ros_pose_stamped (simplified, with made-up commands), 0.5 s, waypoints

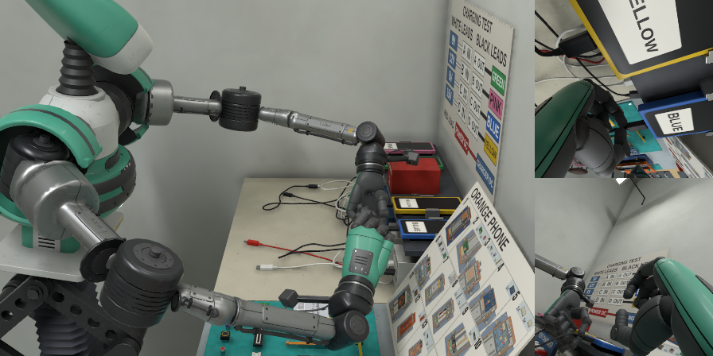R 590 -96 181, 23 95 -18, 14 16 98, 7, tips 17 31 106, 18 63 107, 6 43 74, -10 40 66, -21 39 60. L 634 40 120, 18 -96 -22, 29 -16 94, 0, tips 13 -39 106, 19 -52 108, 7 -45 64, -10 -42 58, -22 -41 52. Base. Camera 503 -1185 714, -8 93 -36, 100 8 -2
right_pose: {position: {x: 0.5899, y: -0.0964, z: 0.1812}, orientation: {x: 0.128, y: 0.759, z: 0.637, w: 0.046}}
right_gripper: {position: 0.0065}
right_thumb: {thumb_x: 0.0175, thumb_y: 0.0314, thumb_z: 0.1064}
right_index: {index_x: 0.0178, index_y: 0.0627, index_z: 0.1074}
right_middle: {middle_x: 0.0063, middle_y: 0.0433, middle_z: 0.0743}
right_ring: {ring_x: -0.0096, ring_y: 0.0402, ring_z: 0.0664}
right_little: {little_x: -0.0208, little_y: 0.0391, little_z: 0.0597}
left_pose: {position: {x: 0.6341, y: 0.0399, z: 0.1203}, orientation: {x: 0.762, y: 0.174, z: -0.021, w: 0.623}}
left_gripper: {position: 0.0000}
left_thumb: {thumb_x: 0.0126, thumb_y: -0.0390, thumb_z: 0.1059}
left_index: {index_x: 0.0190, index_y: -0.0523, index_z: 0.1079}
left_middle: {middle_x: 0.0068, middle_y: -0.0450, middle_z: 0.0642}
left_ring: {ring_x: -0.0099, ring_y: -0.0419, ring_z: 0.0584}
left_little: {little_x: -0.0218, little_y: -0.0413, little_z: 0.0518}
base: {forward: 0.0000, left: 0.0000, turn_left: 0.000}

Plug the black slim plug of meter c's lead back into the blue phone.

right_pose: {position: {x: 0.5896, y: -0.0962, z: 0.1815}, orientation: {x: 0.128, y: 0.759, z: 0.637, w: 0.046}}
right_index: {index_x: 0.0174, index_y: 0.0621, index_z: 0.1076}
right_middle: {middle_x: 0.0062, middle_y: 0.0434, middle_z: 0.0749}
right_ring: {ring_x: -0.0097, ring_y: 0.0395, ring_z: 0.0660}
right_little: {little_x: -0.0206, little_y: 0.0391, little_z: 0.0597}
left_pose: {position: {x: 0.6338, y: 0.0407, z: 0.1205}, orientation: {x: 0.762, y: 0.174, z: -0.020, w: 0.623}}
left_gripper: {position: 0.0092}
left_thumb: {thumb_x: 0.0179, thumb_y: -0.0300, thumb_z: 0.1068}
left_index: {index_x: 0.0173, index_y: -0.0649, index_z: 0.1076}
left_middle: {middle_x: 0.0058, middle_y: -0.0438, middle_z: 0.0737}
left_ring: {ring_x: -0.0098, ring_y: -0.0408, ring_z: 0.0649}
left_little: {little_x: -0.0212, little_y: -0.0392, little_z: 0.0595}
